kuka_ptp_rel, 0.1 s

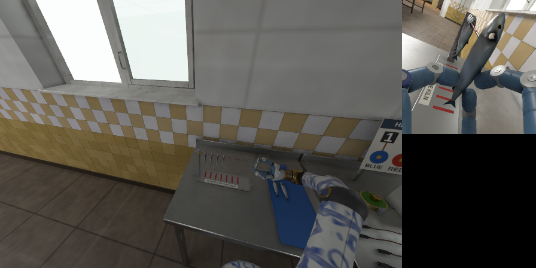R joints 33 66 18 68 64 98 -37, 603 25 1024, 2 100 3, 100 -2 -7, 17, tips 0 -20 132, 12 8 132, -13 8 131. Torso joints 533. Base. Camera 26 174 1579, 81 21 -54, 25 -97 0

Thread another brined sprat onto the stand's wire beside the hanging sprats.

PTP_REL {A1 -0.32, A2 0.47, A3 0.04, A4 0.24, A5 -0.03, A6 -0.53, A7 -0.60}
GRIP(2.7)
